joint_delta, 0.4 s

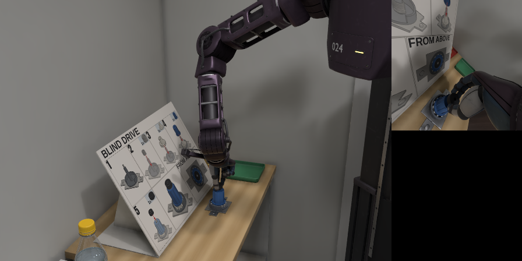R joints 50 53 -117 93 -121 74 12, 242 -348 75, 0 0 -100, -66 -75 0, 18, tips 12 24 104, 20 55 105, 5 55 105, -8 33 53, -17 33 47. Torso joints 901. Base. Camera 728 666 674, -36 -86 -36, -92 39 -2

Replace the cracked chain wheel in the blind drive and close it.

R465529607349834437602485t502516495i499492498m500490497r500500497l500500497 T501
